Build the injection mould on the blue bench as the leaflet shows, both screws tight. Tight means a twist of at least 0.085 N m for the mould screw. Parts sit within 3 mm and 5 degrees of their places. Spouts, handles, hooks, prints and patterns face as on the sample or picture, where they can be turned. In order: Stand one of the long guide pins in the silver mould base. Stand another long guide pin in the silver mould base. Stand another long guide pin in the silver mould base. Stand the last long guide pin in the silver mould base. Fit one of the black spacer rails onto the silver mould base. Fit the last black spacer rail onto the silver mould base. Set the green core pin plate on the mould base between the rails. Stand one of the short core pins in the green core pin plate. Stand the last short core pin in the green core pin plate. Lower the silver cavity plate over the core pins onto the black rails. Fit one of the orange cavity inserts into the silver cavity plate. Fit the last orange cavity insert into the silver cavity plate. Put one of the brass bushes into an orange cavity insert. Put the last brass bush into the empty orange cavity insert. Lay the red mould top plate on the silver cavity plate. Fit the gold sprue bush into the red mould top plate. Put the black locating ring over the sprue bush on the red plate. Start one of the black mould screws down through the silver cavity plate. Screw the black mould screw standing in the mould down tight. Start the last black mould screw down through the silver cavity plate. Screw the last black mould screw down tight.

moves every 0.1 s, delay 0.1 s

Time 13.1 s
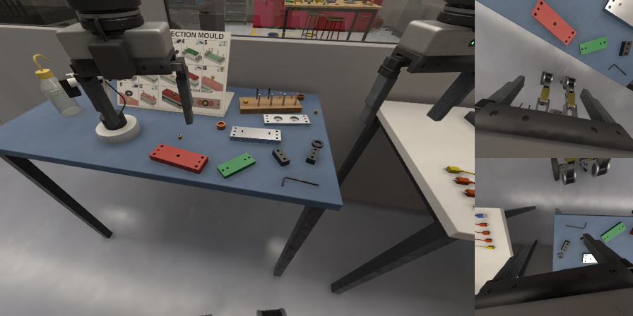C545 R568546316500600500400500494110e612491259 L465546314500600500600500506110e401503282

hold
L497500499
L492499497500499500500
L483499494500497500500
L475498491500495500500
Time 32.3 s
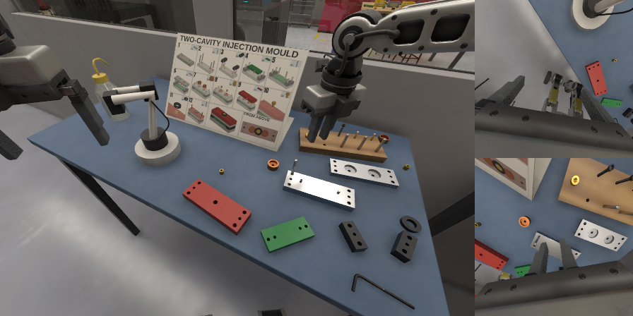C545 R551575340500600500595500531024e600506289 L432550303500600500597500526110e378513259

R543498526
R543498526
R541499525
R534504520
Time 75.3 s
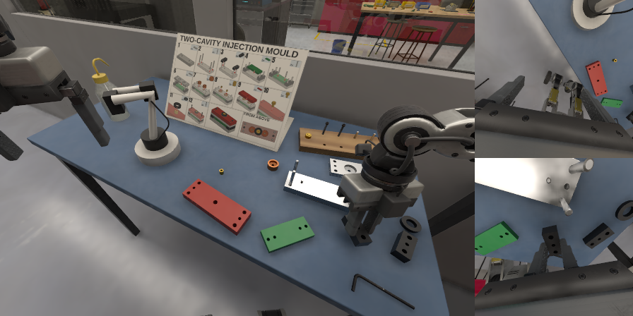C545 R561593290502597475600500508025e621524269 L432550303500600500597500526110e378513259

R472477540500516500500
R469480543500517500500
R469481543500518500500
R469482543500518500500
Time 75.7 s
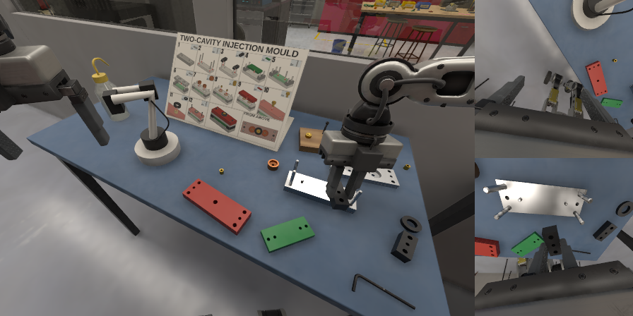C545 R550582305497597474599500487025e611516281 L432550303500600500597500526110e378513259

R472486540501516501500
R476493534501514501500e475493519
R483502524501510500500 L500500500
R491509513500505500500
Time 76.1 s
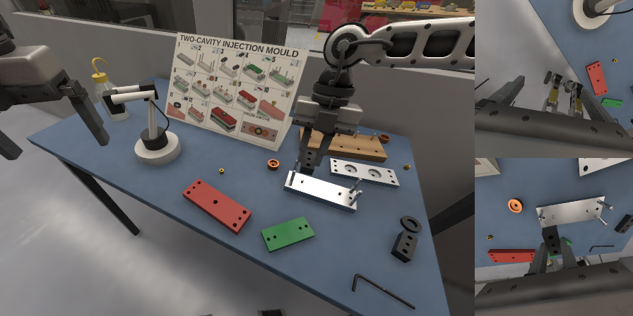C545 R538577322490597476593500464025e600513292 L432550303500600500597500525110e378513259

R497510504500502500500
hold
hold
hold
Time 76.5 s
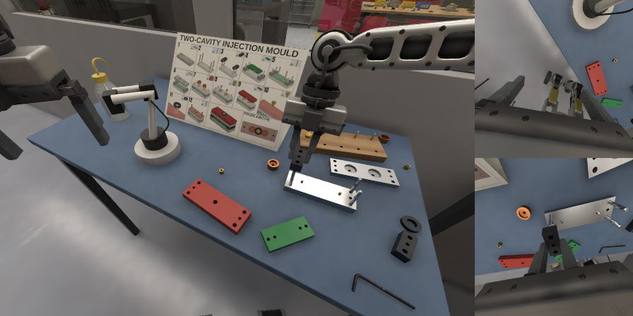C545 R535580326489597476591500459025e597514294 L432550303500600500597500526110e378513259

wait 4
R501504501
R501508501
R500509501
R500507500
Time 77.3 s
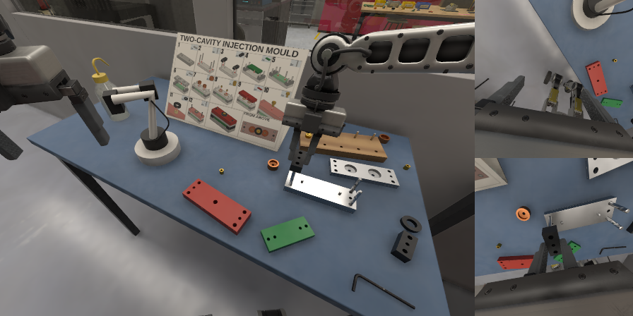C545 R536582326489597476591500459025e597514295 L432550303500600500597500526110e378513259

R500506500
R500506500
R500504500
hold
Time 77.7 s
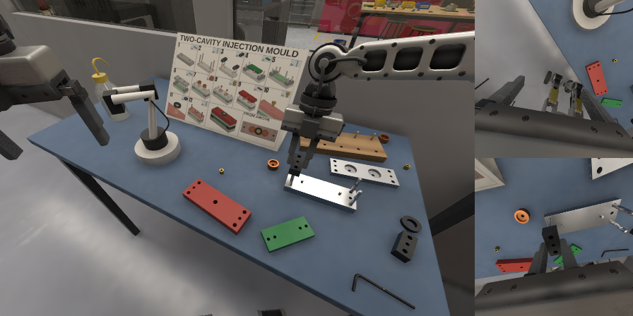C545 R536585326489597476591500459025e597516295 L432550303500600500597500526110e378513259

hold
R500505500
R500511500
R500515500
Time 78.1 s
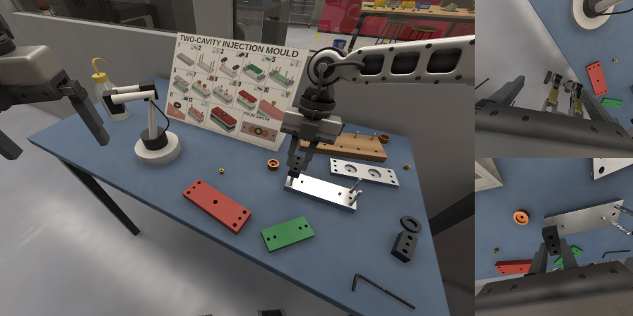C545 R536587326490597476591500459025e597516295 L432550303500600500597500526110e378513259

R500517500
R500517500
R500515500
R500511500
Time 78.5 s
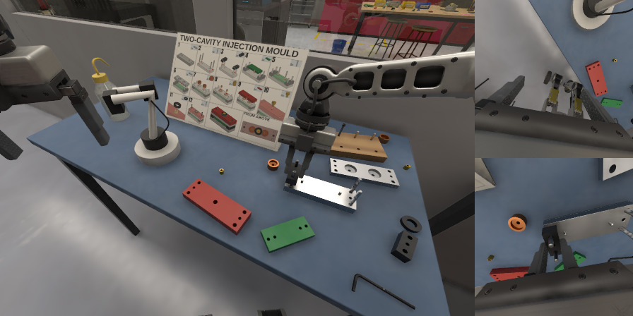C545 R536594326489597476591500459025e596520296 L432550303500600500597500526110e378513259

R500508500
hold
R500503500
hold
hold
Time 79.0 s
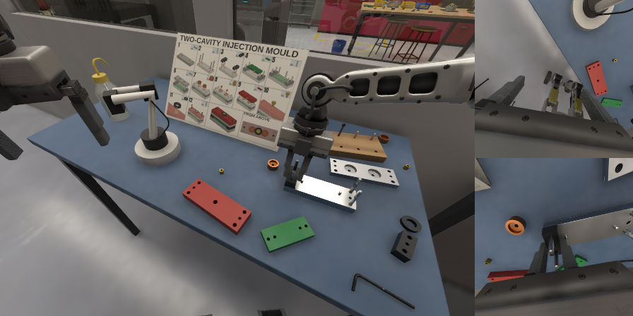C545 R536596326489597476591500459025e596521297 L432550303500600500597500525110e378513259

R500504500500500500510
hold
hold
hold
R500497499
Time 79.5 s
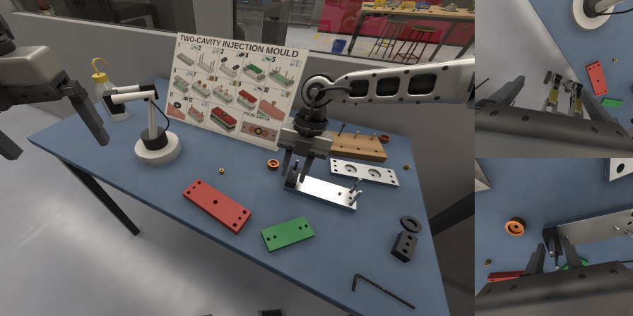C545 R536597326489597476591500459035e596521297 L432550303500600500597500526110e378513259

R500491499
R502481499
R505472497
R513470490500501500506
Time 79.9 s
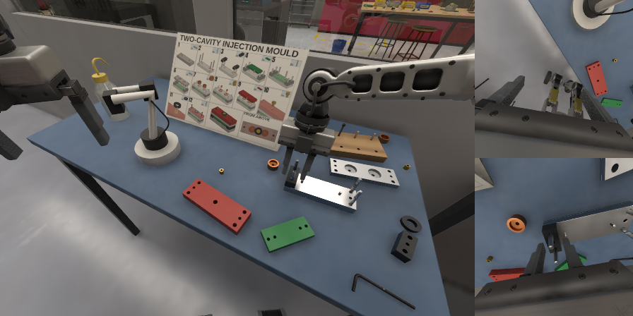C545 R536593325489597476591500459035e597520296 L432550303500600500597500526110e378513259

R525476480500503500500e527488475
R535486471500506500504e535493466
R539496467500508500500
R539502466499510500500
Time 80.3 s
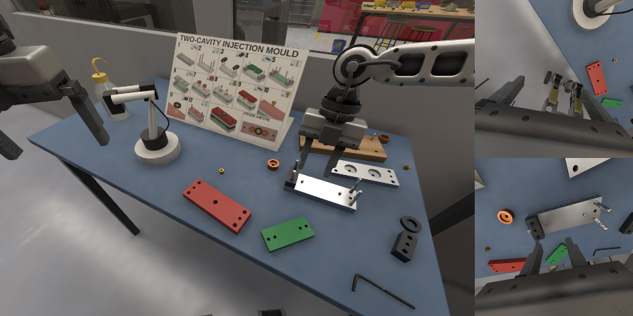C545 R546583318488597477589500455045e607515286 L432550303500600500597500525110e378513259

R539505465499510500500
R540506465499510500500
R540507466499509499500
R541507468500509499500
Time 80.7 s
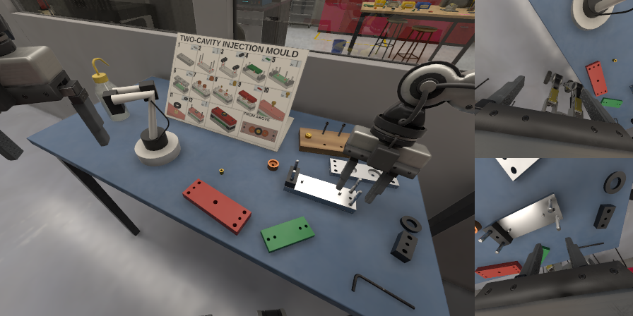C545 R562585303484597479582501442045e623522265 L432550303500600500597500526110e378513259

R542508470500509500500
R539509473499508500500
R534510477499507499500
R526510484499505499500
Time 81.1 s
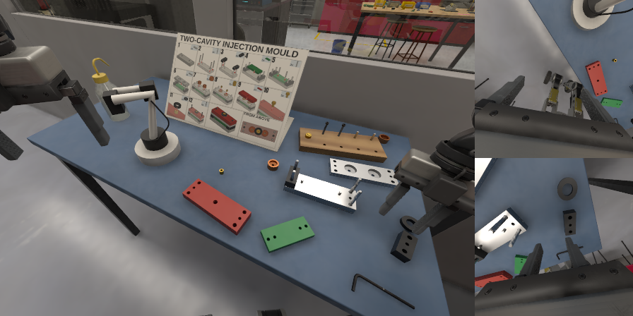C545 R579588290482596481573501432045e629535240 L432550303500600500597500526110e378513259

R515511491e499512481
R507509496500501500500
hold
hold
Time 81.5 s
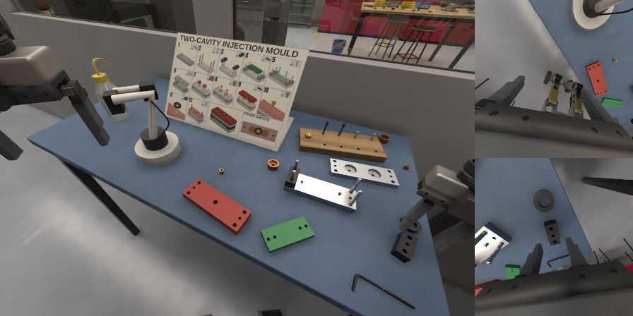C545 R587592285481596482570500428045e629541230 L432550303500600500597500526110e378513259

hold
hold
hold
R497505498500500499500
R494510496
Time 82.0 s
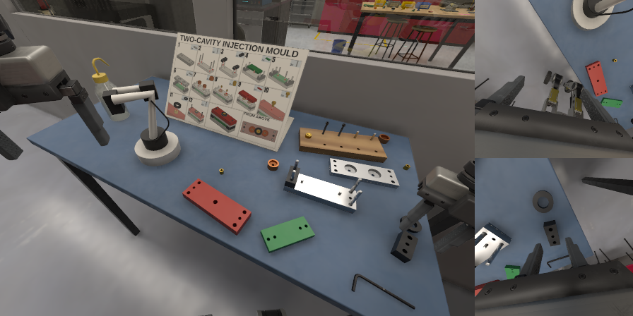C545 R587592285481596482570500428045e629541230 L432550303500600500597500526110e378513259

R495515497
R498518499
R500516500e501493502
R501511500e500496502
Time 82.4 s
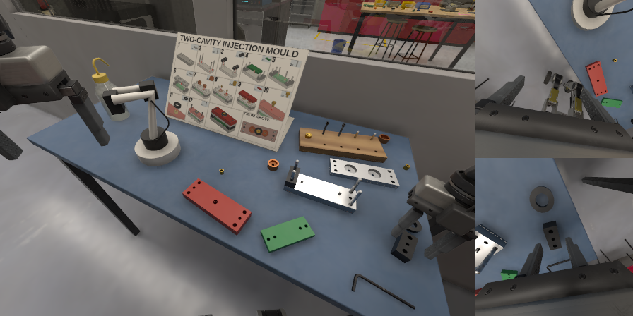C545 R585598284482597482570500428045e629540230 L432550303500600500597500526110e378513259

R500505500e500499501
hold
R500500500
hold
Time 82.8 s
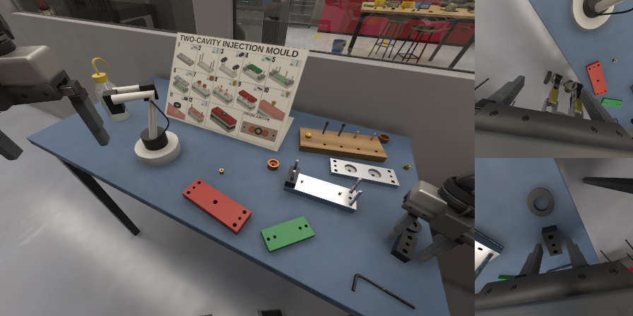C545 R585601284482597482570500428045e629539231 L432550303500600500597500526110e378513259

hold
R500500500500500500460
R500500500500500500460
R500500500500500500475
hold
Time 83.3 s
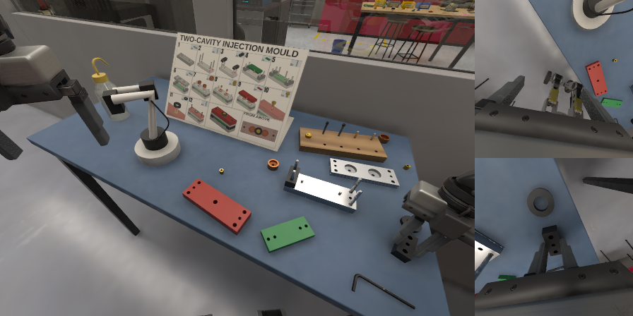C545 R586601284482597482570500428025e629539230 L432550303500600500597500526110e378513259

R500497500
R500492500
R499483501
R498474503500499500500
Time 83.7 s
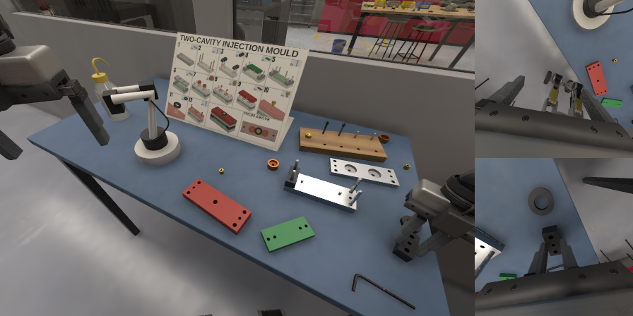C545 R585599284482597482570500428025e629539230 L432550303500600500597500526110e378513259

R494469510500496500500
R488469520500492500500
R482472529499488500500
R479475534500486500500
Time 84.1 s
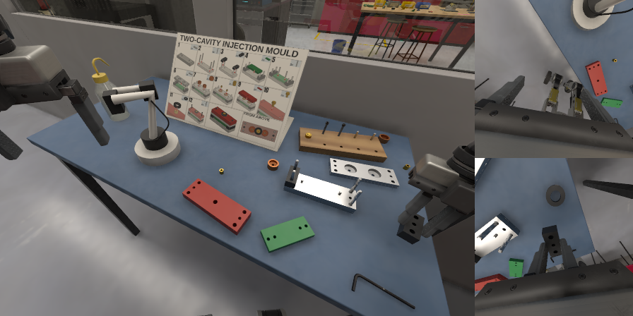C545 R582587290483597480575500434025e629536237 L432550303500600500597500526110e378513259

R478478535500486500500
R478479534500486501500e485473548
R480485531501487501500
R484495526501490500500
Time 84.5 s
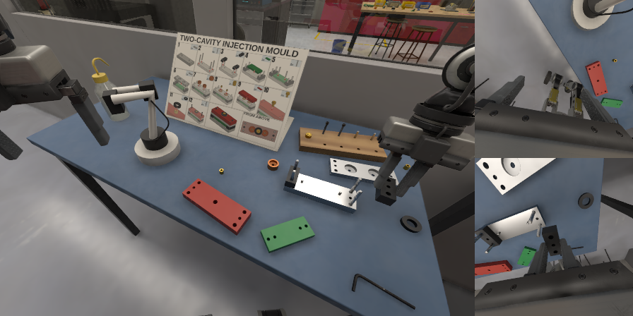C545 R573577305488596477588500452025e625525259 L432550303500600500597500526110e378513259

R489504517500493500500
R495508508
R499507502
R501504500
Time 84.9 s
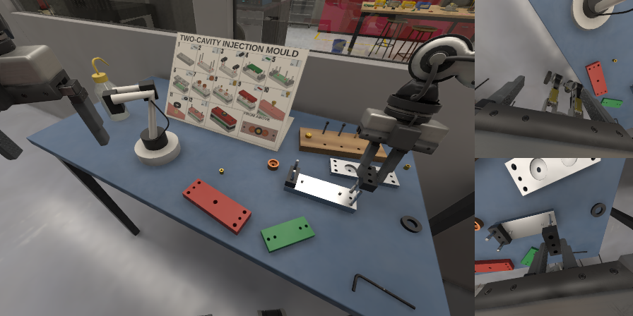C545 R569579311490597476591500459025e621521269 L432550303500600500597500525110e378513259

hold
hold
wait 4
R499504500
R499508501
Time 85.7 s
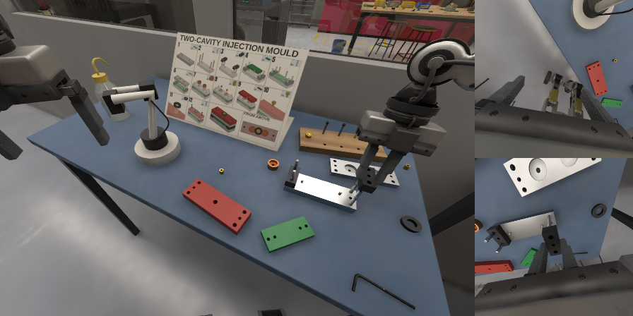C545 R569580311489597476591500459025e621521269 L432550303500600500597500526110e378513259

R499508501
R500507500
R500506499
R500506500
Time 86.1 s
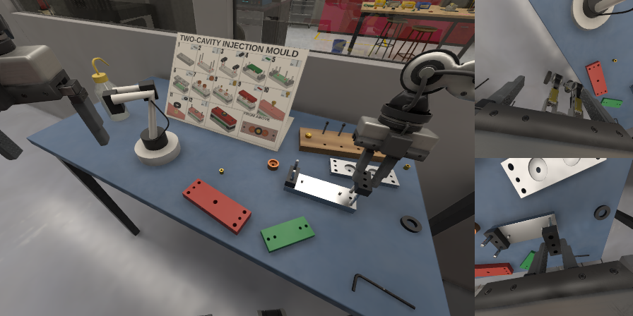C545 R569583311490597476591500459025e621522269 L432550303500600500597500526110e378513259

hold
R500501500
hold
hold
R500505500
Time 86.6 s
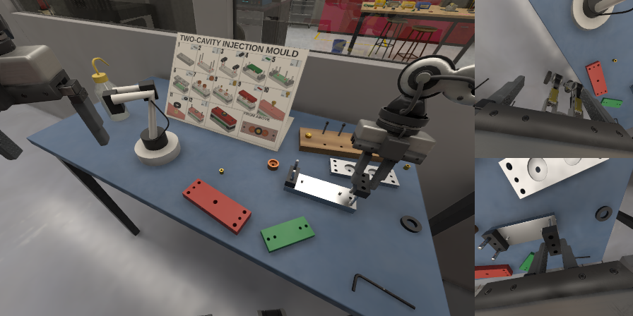C545 R569585311489597476591500459025e621523269 L432550303500600500597500526110e378513259

R500511500
R500516500
R500517500501500500500
R500517500
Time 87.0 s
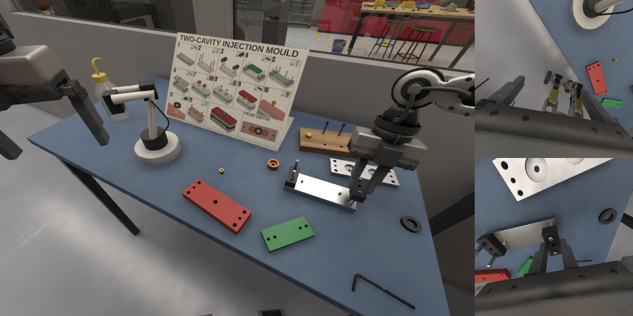C545 R569590311490597476591500459025e620524270 L432550303500600500597500526110e378513259

R500514500
R499511500
R500508500
R500504500
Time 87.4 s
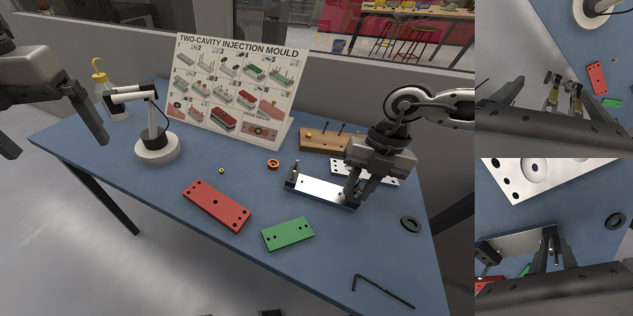C545 R568596311490597477591500459025e620526271 L432550303500600500597500526110e378513259

hold
hold
R500502500500500500510
hold
R500502500
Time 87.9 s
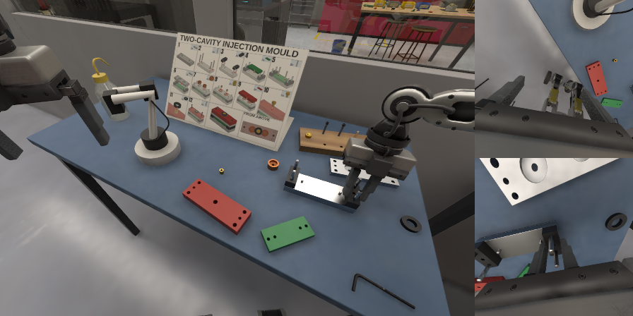C545 R569596311490597477591500459036e620526271 L432550303500600500597500525110e378513259

hold
R500496500
R500490500e500494499
R499481499500498500500
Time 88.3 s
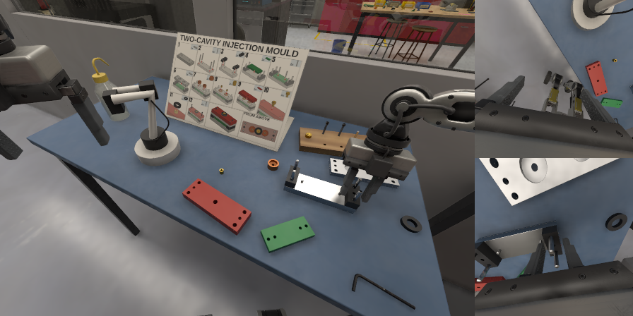C545 R568596311490597477591500459035e620526271 L432550303500600500597500526110e378513259

R496474497501494500500
R493474495501490500500
R490479493501485499500
R488487491501482499503
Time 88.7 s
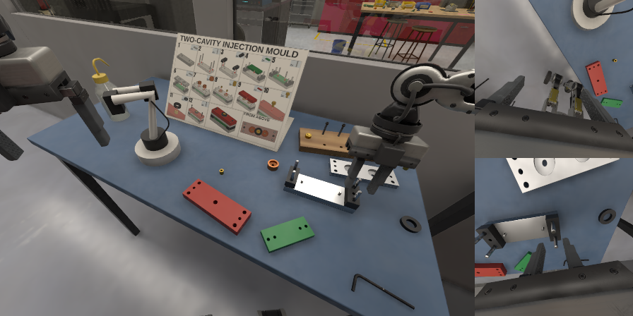C545 R566586310492597477595500469035e620523270 L432551303500600500597500526110e378513259

R488493491501481500500
R488496491502481500504
R487498491502481500500
R487500491502482500504
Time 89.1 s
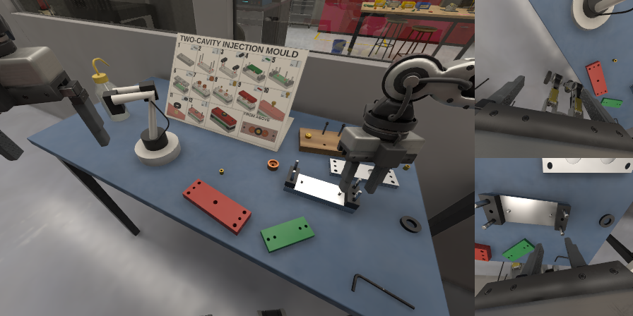C545 R561583306500598479600500497043e618521273 L432551303500600500597500526110e378513259

R487501492502482500500e494494508
R487501492502481501504e493493508
R487501492502481501500
R488501492502481501505
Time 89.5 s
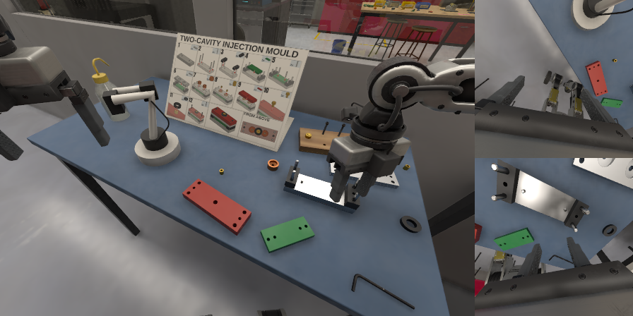C545 R555583302505598482597500525051e616519277 L432551303500600500597500526110e378513259

R487502493502482501500
R487503494502482501505
R487503494502481501500
R487504494501481502504
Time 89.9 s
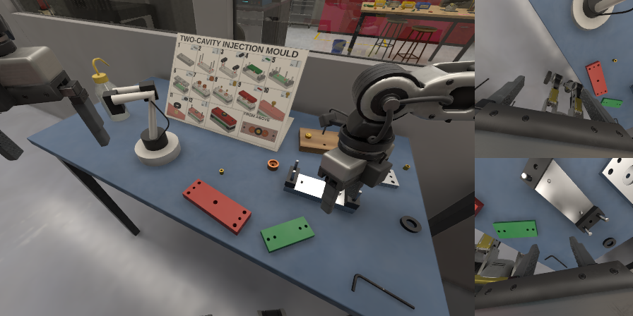C545 R550584299508599487586500551061e613518280 L432551303500600500597500526110e378513259

R486505494501482502500
R486505495502482502500
R487505495502481502500
R488505495502481502500e491497508
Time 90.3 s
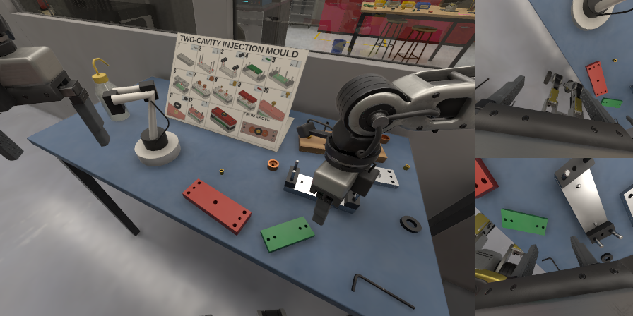C545 R544586297508599492569500573065e609518285 L432551303500600500597500526110e378513259

R488505495502482502500
R488504496501482502500
R488505496501481502500
R489505497501481502500
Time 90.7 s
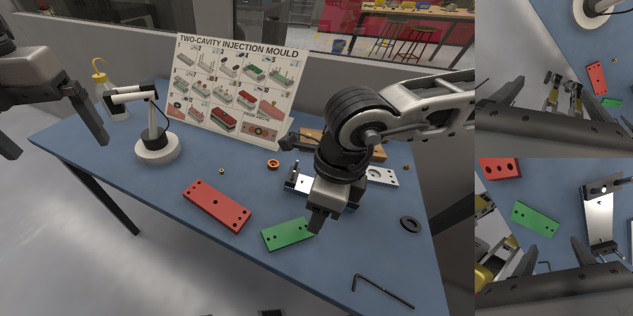C545 R539588295507600496546500589065e605517288 L432550303500600500597500526110e378513259

R489505497500482502500
R490505497500482503500
R490506497501481503500
R491506497501481502500
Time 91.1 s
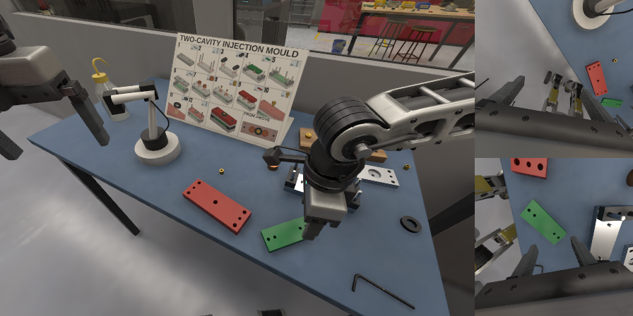C545 R534590293504600499520500598065e602518292 L432550303500600500597500526110e378513259

R491505498500482502500e494500505
R491505498500482502500
R491505498500481502500
R492505498500483502500
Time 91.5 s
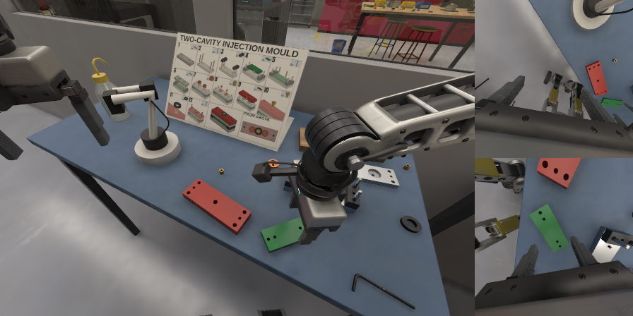C545 R530593292502600500492500600065e599519294 L432550303500600500597500526110e378513259

R493505498500485501500
R494504498500488501500
R496503499499492501500
R498502500
